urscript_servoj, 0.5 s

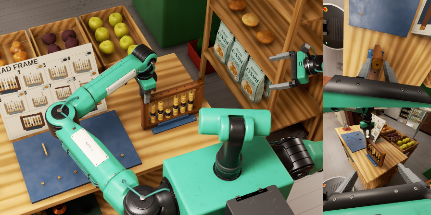R joints 15 56 38 128 -69 93 -28, 413 -375 359, 51 70 -50, 86 -45 25, 110. L joints 95 23 -86 91 -86 96 163, 601 49 201, 0 0 -100, 100 8 0, 35. Torso joints 579. Base. Camera -590 475 1588, 61 -25 -75, -36 -93 2
servoj([0.2657, 0.9828, 0.6596, 2.2269, -1.2121, 1.6316, -0.4880]) # right
rq_move(0) # right
servoj([1.6523, 0.3963, -1.4972, 1.5881, -1.4948, 1.6749, 2.8472]) # left
rq_move(173) # left
set_torso([0.579])
set_base([0.000, 0.000, 0.0000])

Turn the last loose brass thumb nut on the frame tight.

servoj([1.6531, 0.3932, -1.4980, 1.5847, -1.4932, 1.6762, 2.8852]) # left
rq_move(254) # left
set_base([0.000, 0.000, -0.0001])
